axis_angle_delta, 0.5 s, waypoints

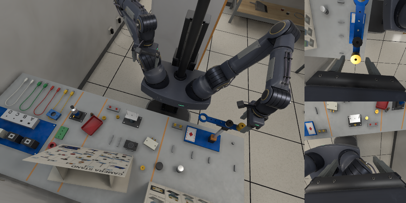R 155 -200 354, 0 0 -100, 0 -100 0, 110. L 318 346 299, 0 1 -100, -100 0 0, 63. Base. Camera 778 -17 1002, -52 -10 -85, -29 95 7

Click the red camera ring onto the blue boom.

right position: 0.0 0.0 0.0
left position: 6.9 -13.4 2.9; rotation: 0.78 0.60 -0.14 0.1; gripper: 6.4
base: 0.0 0.0 0.0
